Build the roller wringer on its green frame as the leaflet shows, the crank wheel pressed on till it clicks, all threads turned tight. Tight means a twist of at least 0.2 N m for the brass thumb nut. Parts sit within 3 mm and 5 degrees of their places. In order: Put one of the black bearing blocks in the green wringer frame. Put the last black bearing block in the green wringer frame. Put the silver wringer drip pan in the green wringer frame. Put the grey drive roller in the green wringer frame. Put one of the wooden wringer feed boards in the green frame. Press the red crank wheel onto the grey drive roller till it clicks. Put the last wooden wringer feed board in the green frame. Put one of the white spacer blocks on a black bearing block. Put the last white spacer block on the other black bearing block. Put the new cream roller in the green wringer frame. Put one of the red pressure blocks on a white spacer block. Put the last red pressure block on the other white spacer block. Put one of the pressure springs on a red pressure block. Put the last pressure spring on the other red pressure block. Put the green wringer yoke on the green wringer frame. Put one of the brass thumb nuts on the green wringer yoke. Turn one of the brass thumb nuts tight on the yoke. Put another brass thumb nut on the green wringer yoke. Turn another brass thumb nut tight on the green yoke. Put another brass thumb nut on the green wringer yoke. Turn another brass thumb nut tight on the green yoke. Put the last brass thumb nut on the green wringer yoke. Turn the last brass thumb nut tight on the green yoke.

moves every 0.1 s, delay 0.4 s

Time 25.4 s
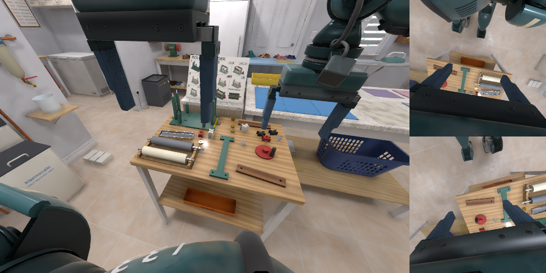C540 R549546312500600500404500527110e605504265 L485525293500600500404500527110e412485290 E516539

hold
B500500503
B502498509
B503496518
B505494528
B506493538
B508492546
B510490554
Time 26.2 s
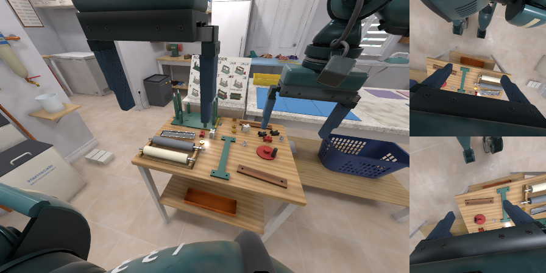C540 R549546312500600500404500527110e605504265 L485525293500600500404500527110e412485290 E516539

B511488561
B512487568
B513487573
B514486576
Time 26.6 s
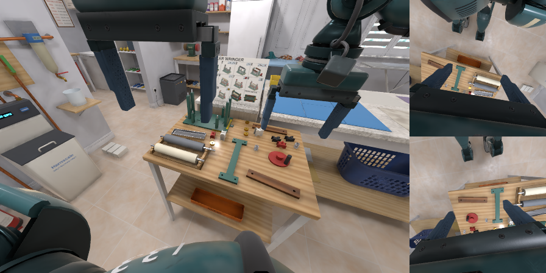C540 R549546312500600500404501527110e605504265 L485525293500600500404500527110e412485290 E516539

B514485580
B514485582
B515485584
B515485583
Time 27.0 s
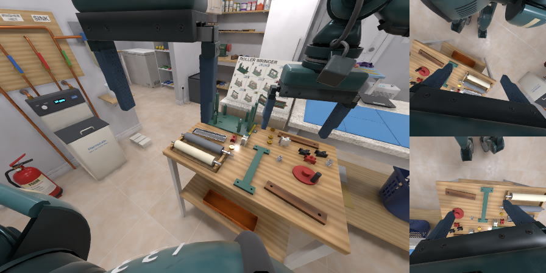C540 R549546312500600500404501527110e605504265 L485525293500600500404500527110e412485290 E516539

B515485582
B514485581
B514486576
B513487573
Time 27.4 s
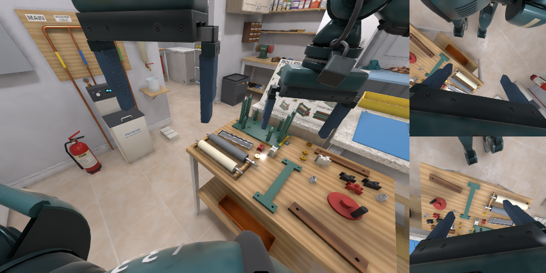C540 R549546312500600500404501527110e605504265 L485525293500600500404500527110e412485290 E516539

B512488567
B511489561
B509490554
B508491545
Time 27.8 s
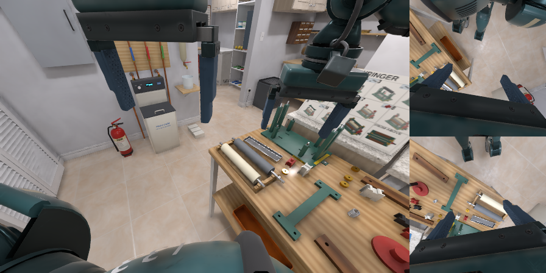C540 R549546312500600500404501527110e605504265 L485525293500600500404500527110e412485290 E516539

B506493537
B505495529
B503497519
B501498508
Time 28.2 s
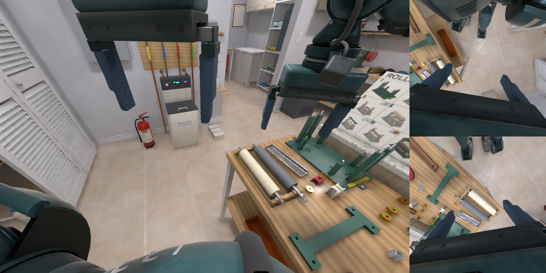C540 R549547312500600500404501527110e605504265 L485525293500600500404500527110e412485290 E516539

hold
hold
hold
hold
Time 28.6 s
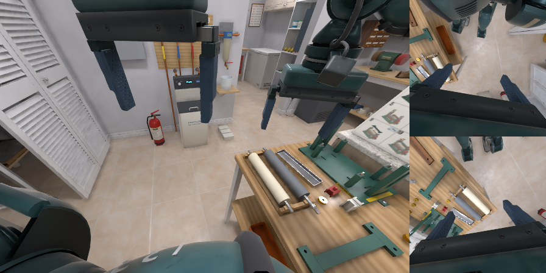C540 R549547312500600500404501527110e605504265 L485525293500600500404500527110e412485290 E516539

E496500
E479498
E449496
E414493
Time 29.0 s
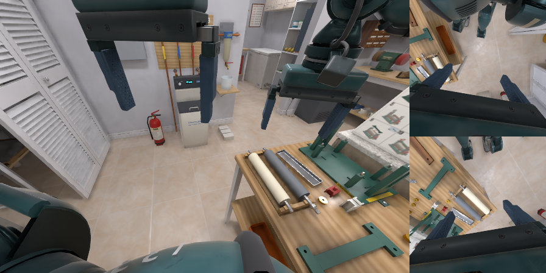C540 R549547312500600500404500527110e605504265 L485525293500600500404500527110e412485290 E516539

E385491
E367489
E363489
E375490
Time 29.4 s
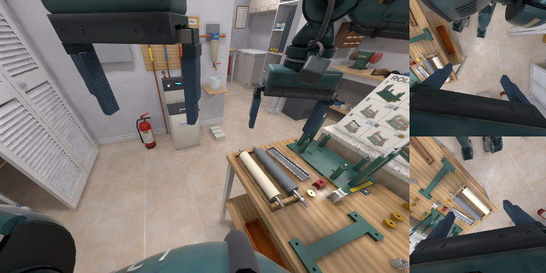C539 R534547319500600500401500510110e598504282 L474525289500600500401500510110e403485274 E506538

E400492
E436495
hold
hold
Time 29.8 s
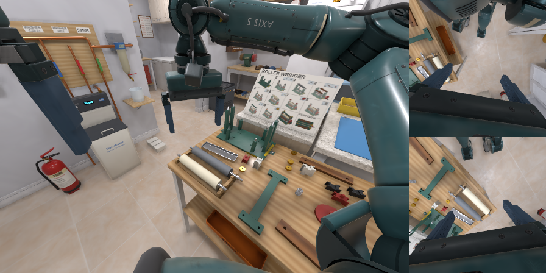C536 R481548323500600500410500456110e554505326 L446526266500600500410500456110e393486215 E474535

hold
hold
hold
hold
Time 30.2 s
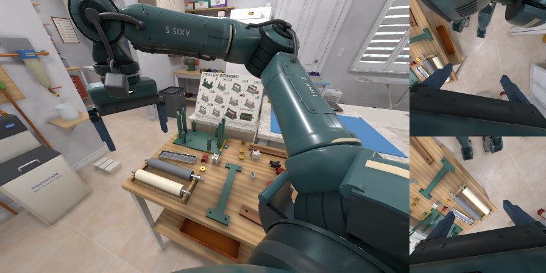C535 R460548317500600500422500438110e532505335 L439527254500600500422500437110e399487193 E462534

R512507504498505500460
R524516508497510500460
R536524512495515499460
R543528513494518499460
R545529514494519499463e551522505
R546530515494519499500e553523500
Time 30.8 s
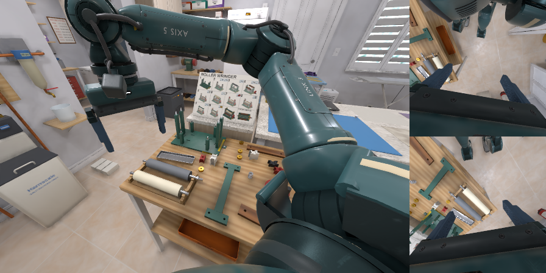C535 R463550318501600498419500441099e537507337 L439527253500600500422500437110e399487192 E461534

R546529515494519499500e552525496
R545529515494519499500e552527492
R545530515494519499500
R546530515494519499500
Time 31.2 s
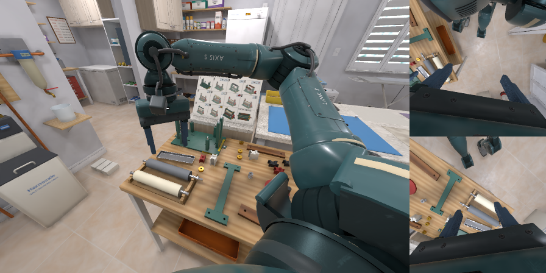C535 R481562323500600490407496464063e558517339 L439527253500600500422500437110e399487192 E461534

R546530515494519499500
R546528515494520499500
R547528515494520499500
R547526516494520500500
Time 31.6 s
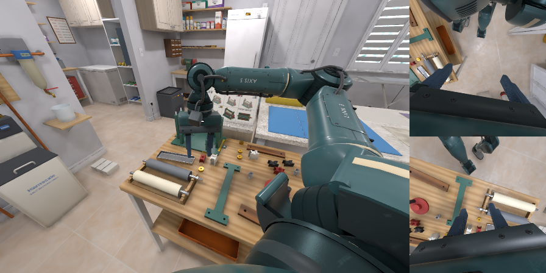C535 R500575330496598481400495492049e579530334 L439527253500600500422500437110e399487192 E461534

R547524517494520501500
R548522517495520501500
R548520517495520502500e524520465
R549518517495521502500e520521466
